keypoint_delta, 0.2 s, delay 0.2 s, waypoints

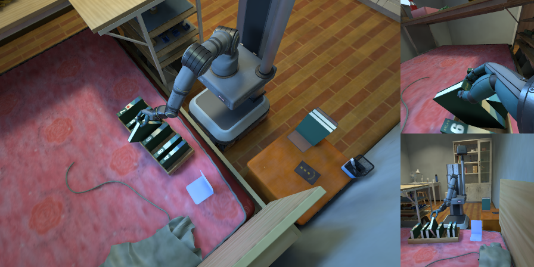R -386 899 456, -62 61 -49, -63 -2 78, 18, tips 12 25 104, 17 54 105, 4 56 105. Base. Camera 1135, -7 92 40, 100 8 0

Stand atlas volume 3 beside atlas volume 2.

R518392515489498511508498489t503525490i500486494m499490496 B500500500
